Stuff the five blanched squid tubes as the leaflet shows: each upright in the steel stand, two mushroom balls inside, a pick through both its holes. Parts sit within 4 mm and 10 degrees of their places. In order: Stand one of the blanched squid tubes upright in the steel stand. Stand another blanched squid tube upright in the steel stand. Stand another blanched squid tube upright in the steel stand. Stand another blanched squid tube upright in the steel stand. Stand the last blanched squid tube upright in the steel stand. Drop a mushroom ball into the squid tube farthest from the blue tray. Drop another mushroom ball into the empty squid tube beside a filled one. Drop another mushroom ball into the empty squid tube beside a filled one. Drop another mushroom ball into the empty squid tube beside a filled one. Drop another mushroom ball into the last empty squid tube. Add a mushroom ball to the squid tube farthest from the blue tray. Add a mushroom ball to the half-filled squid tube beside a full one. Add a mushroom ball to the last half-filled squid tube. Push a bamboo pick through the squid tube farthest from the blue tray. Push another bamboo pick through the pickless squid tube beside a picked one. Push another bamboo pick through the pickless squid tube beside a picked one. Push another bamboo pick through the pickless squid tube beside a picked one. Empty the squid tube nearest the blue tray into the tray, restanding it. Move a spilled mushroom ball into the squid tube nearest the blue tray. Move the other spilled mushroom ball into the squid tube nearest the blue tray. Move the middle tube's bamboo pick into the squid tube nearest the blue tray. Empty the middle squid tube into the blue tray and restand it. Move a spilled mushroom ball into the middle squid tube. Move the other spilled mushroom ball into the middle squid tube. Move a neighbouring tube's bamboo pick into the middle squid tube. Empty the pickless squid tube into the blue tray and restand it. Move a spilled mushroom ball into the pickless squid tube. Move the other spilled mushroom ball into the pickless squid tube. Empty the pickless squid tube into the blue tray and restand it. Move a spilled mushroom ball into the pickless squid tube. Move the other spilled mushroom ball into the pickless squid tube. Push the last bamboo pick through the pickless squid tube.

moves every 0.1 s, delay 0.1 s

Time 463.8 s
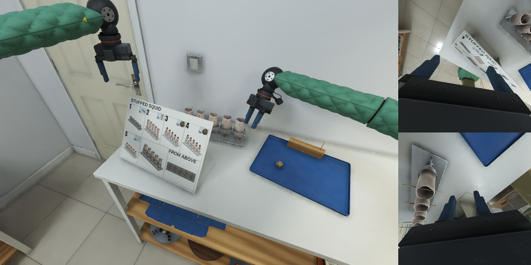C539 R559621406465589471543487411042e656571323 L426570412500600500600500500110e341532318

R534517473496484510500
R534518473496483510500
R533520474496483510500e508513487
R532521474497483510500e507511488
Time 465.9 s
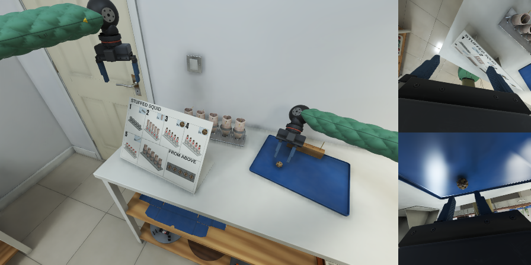C539 R592649380462572442584500445045e671585301 L426570412500600500600500500110e341532318

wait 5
R499504499503499498497
R500510499506499496500
R500514498506499496497
R499514498505499497500
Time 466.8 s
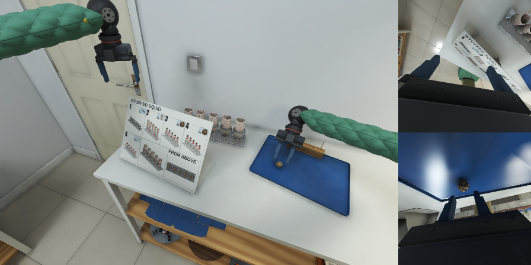C539 R592650380464574444584500446042e672585301 L426570412500600500600500500110e341532318

R499513498503499498497
R499510499
R499506500
hold
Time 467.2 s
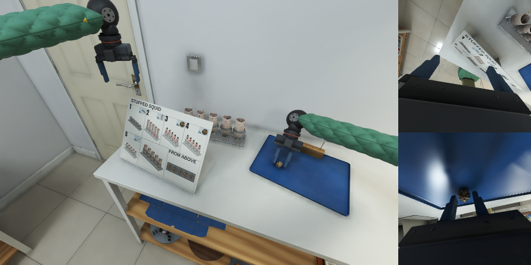C539 R592657380467579448585500447036e671586300 L426570412500600500600500500110e341532318

R500499499
R500498498500500500497
hold
R499498499500500500497
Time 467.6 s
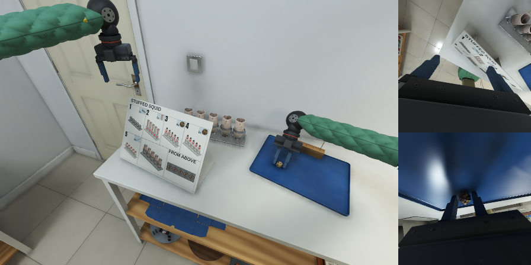C539 R592658380467579448585500447033e671587300 L426570412500600500600500500110e341532318

hold
R499498499500500500497
R500498499
R500498499501500500497
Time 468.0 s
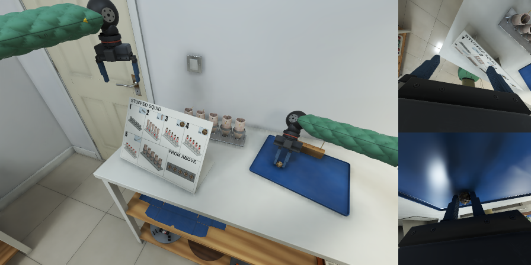C539 R592658380467579448585500447027e671587300 L426570412500600500600500500110e341532318

hold
hold
hold
R499495499
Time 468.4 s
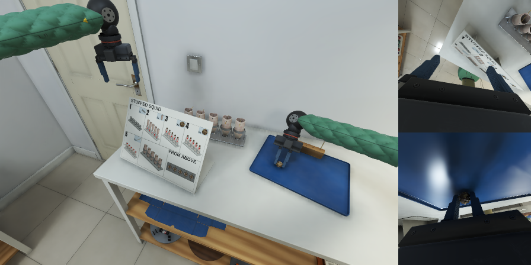C539 R592658380467579448585500447025e671587300 L426570412500600500600500500110e341532318

R499491499
R500488500503500498500
R500489500505500496500
R500492501508500495500e500493503
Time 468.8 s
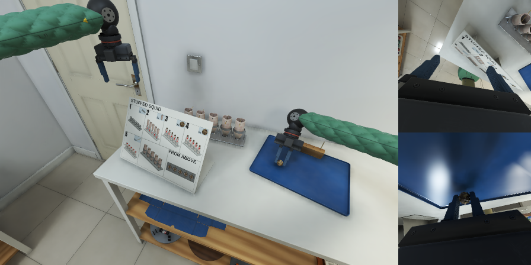C539 R592655380468580449585500447025e672586300 L426570412500600500600500500110e341532318

R500497501511500494500
R500499502513500492500
R501499502514500491500
R500498502515500491500
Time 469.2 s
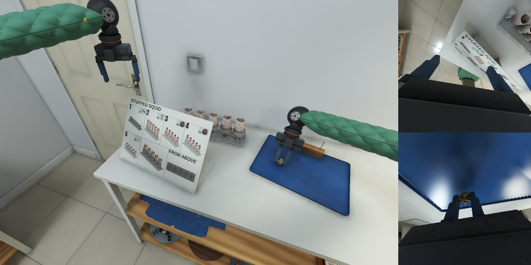C539 R593654381477590464585500447025e675582297 L426570412500600500600500500110e341532318

R501498502515500491500
R501499502515500491500
R501499502515500491500
R500499502515500491500
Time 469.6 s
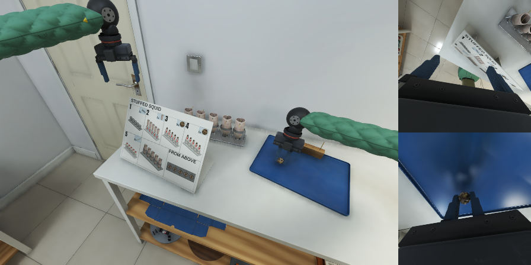C539 R593654383490598485585501447025e677579294 L426570412500600500600500500110e341532319

R501498502515501491500
R501498502515501491500
R501498502514500491500e500498501
R500499502514499491500
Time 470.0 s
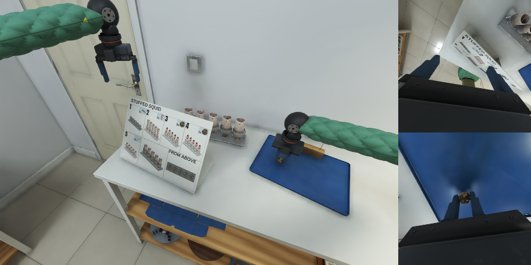C539 R594654384501600503584501446025e679578291 L426570412500600500600500500110e341532319

R500498502515500491500
R501499502515500491500
R501498502515500491500
R501498502515500491500
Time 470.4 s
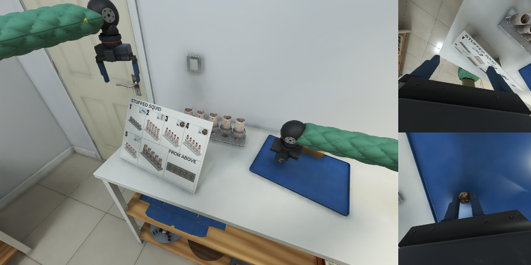C539 R594654385514596524585501447025e680578289 L426570412500600500600500500110e341532319

R501498502515500491500
R501499502514500491500
R500498502515500491500
R500498502515500491500
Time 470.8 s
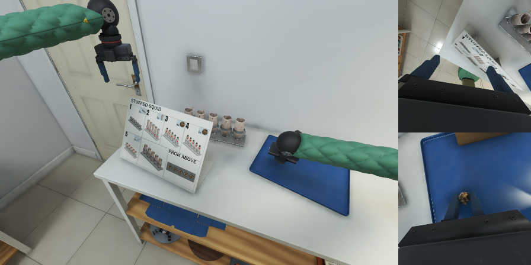C539 R595654387527585546585501447025e680580289 L426570412500600500600500500110e341532319

R500498502515500491500
R501499502515500491500
R501499502514500491500
R500502501512500492500
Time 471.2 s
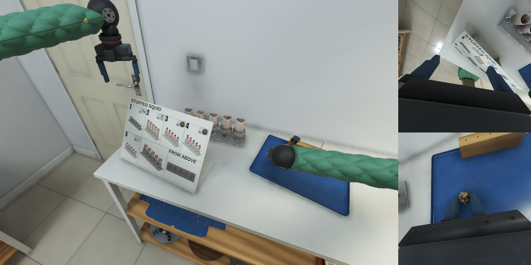C539 R595654388536571561585502448025e679584289 L426570413500600500600500500110e341532319

R500503501511500494500
R500504501508500496500e494508507
R501505499505500497500e495505507
R500504499
